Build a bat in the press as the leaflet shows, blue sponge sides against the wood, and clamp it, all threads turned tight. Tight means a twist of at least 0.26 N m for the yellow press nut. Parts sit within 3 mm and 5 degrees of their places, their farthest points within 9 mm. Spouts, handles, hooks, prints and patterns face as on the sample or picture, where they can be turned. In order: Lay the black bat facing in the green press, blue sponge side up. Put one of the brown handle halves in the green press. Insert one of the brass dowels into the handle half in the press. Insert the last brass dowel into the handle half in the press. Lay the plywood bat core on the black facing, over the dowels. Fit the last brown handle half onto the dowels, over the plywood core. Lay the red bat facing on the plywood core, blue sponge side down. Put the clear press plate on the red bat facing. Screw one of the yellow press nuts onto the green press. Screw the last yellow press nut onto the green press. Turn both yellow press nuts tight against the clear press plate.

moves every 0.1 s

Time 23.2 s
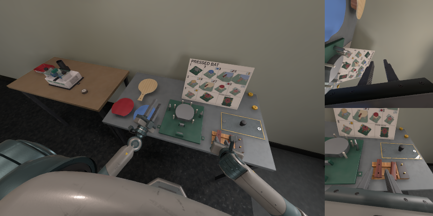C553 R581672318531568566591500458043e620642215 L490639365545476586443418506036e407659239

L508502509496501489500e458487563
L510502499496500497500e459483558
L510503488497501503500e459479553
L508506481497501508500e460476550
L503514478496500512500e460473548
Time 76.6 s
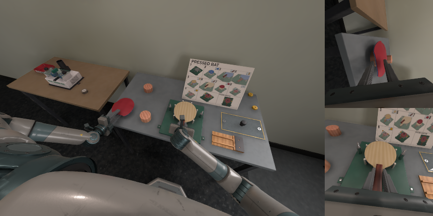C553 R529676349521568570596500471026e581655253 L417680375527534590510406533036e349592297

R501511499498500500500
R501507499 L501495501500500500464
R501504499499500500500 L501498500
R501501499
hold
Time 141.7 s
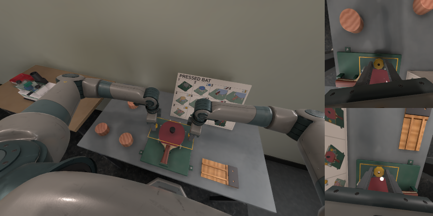C553 R539672324500600500476500403045e617593295 L483672341500600500501500600045e399594343

R500500499500428500500 L500500499500428500500
R500501499500428500500e498474511 L500501499500427500500
R500501499500427500500 L500501499500427500500
R500500499500427500500 L500501499500427500500
R500500499499427500500 L500500499500428500500e501515493
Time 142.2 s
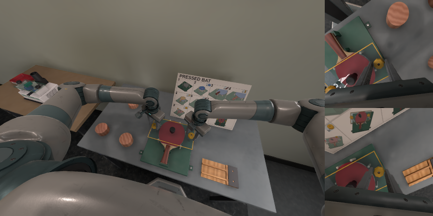C553 R539672324500600500568500426045e616584299 L483672341501600500417501556045e398601340

R499500499499428500500 L499500499500428500500
R500501500500428500500 L500500499500428500500
R500501499500428500500 L499501499500428500500
R500501499500428500500 L500501499500428500500
R500500499500436500500 L499501499500436500500
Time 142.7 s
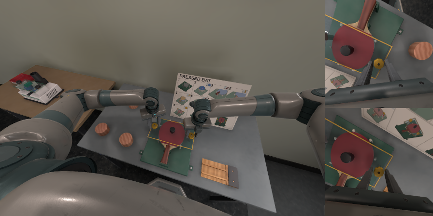C553 R539672324501600500599499515045e614576302 L483672341501600500407500462045e398609336

R500500499499456500500 L499501499500456500500e503510495
L500501499500476500500
hold
R500501499500498500500
hold
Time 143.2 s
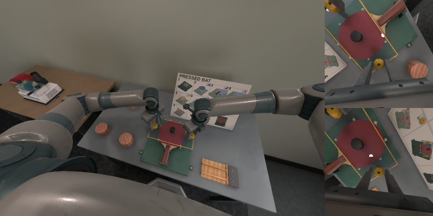C553 R539672324501600499586500551045e613573303 L483672341501600500429500430045e398612334

R500501499500500500487 L500500499500501500487
hold
R500501499500500500500
hold
R500501499500501500496 L500501499501501500500
R500501499500518500500 L500501499501517500496
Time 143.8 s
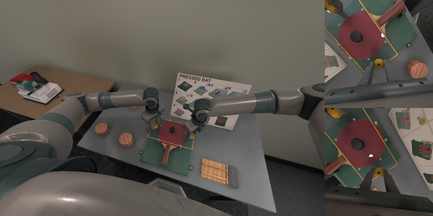C553 R539672324501600500586500551035e614573304 L483672341500600500428500430035e399612334

R500501499500539500500e504507496 L500501499500539500500
R500501499501558500500 L500501499501558500500
R500501499501567500500 L500501499501568500500
R500501499501570500500 L500501499501571500500
R500501499501572500500 L500501499501572500500e501477513
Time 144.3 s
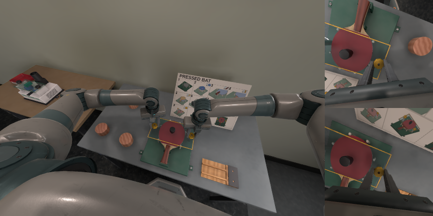C553 R539672324500600499599500485035e615578301 L483672341500600499400500492035e398606337

R500501499501572500500e503516493 L500501499501572500500
R499501499501572500500 L500501499501572500500
R499501499501572499500 L500500499501572500500
R499501499501572499500 L500500499501573500500
R499501499501572499500 L500500499500573500500
